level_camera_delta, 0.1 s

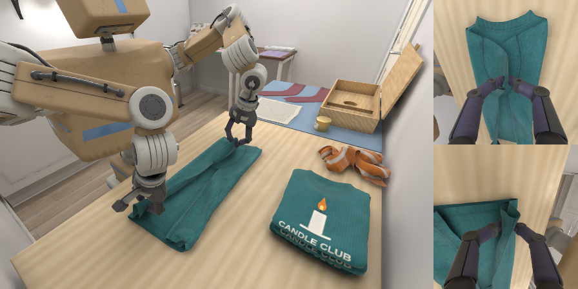R -189 425 338, -32 92 23, -75 -39 53, 0, tips 0 -9 144, 0 7 145. L 57 393 576, -18 98 12, 80 22 -56, 0, tips 0 9 144, 0 -5 145. Base. Camera 468, -1 57 82, 100 1 0

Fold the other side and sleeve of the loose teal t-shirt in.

R502504498502499503500t500522487i500467478 L509515494503500503500t500477486i500534477 B500500500
